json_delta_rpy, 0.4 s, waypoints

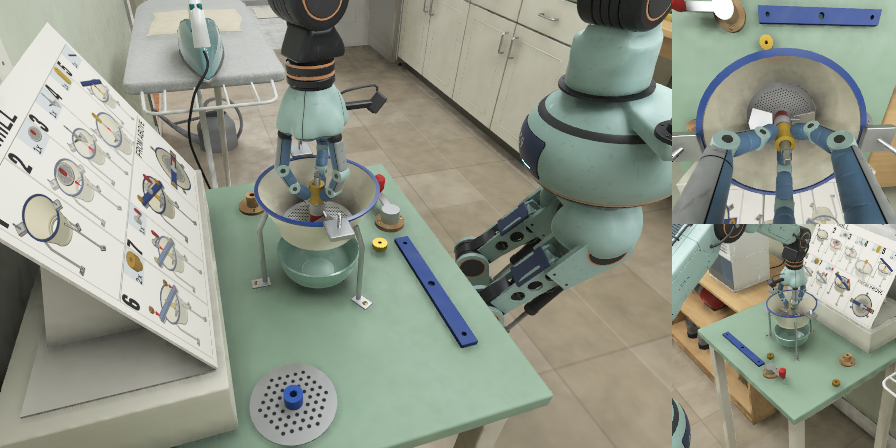R 467 376 907, -4 6 -100, 12 99 6, 16, tips 0 -16 146, 15 8 146, -13 8 146. Camera 392 900 1263, 7 -78 -62, -99 -10 2

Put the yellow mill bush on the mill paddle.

{"arm": {"position": {"x": -0.2, "y": -0.3, "z": 1.6}, "rotation": {"roll": -0.3, "pitch": 0.2, "yaw": -0.2}, "grip": 0.16, "thumb": {"thumb_x": 0.0, "thumb_y": -3.7, "thumb_z": 0.5}, "index": {"index_x": 3.5, "index_y": 2.3, "index_z": 0.4}, "middle": {"middle_x": -3.4, "middle_y": 2.2, "middle_z": 0.4}}}
